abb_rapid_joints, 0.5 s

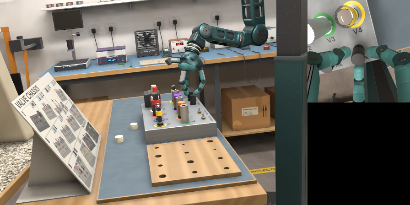R joints -58 -12 118 16 -65 154, 224 276 100, 6 6 -100, -15 -99 -7, 30, tips 0 -23 152, 20 12 153, -20 12 152. Torso joints 831. Base. Camera -509 1491 452, 59 -77 -26, -81 -58 -10
MoveAbsJ [-58.0,-11.6,118.0,15.7,-65.0,154.3], vmax, fine, tool0;
g_MoveTo 30.2;
Set_thumb [0.0,-23.5,152.3];
Set_index [20.1,11.6,152.8];
Set_middle [-20.5,11.8,152.4];
Set_torso [830.9];
Set_base [0.0,0.0,0.0];

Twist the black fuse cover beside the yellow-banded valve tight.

MoveAbsJ [-49.5,-1.8,109.5,40.6,-99.8,97.9], vmax, fine, tool0;
g_MoveTo 25.3;
Set_thumb [0.0,-19.4,152.3];
Set_index [16.1,9.6,152.8];
Set_middle [-17.5,9.9,152.4];
Set_base [-0.1,0.0,0.0];
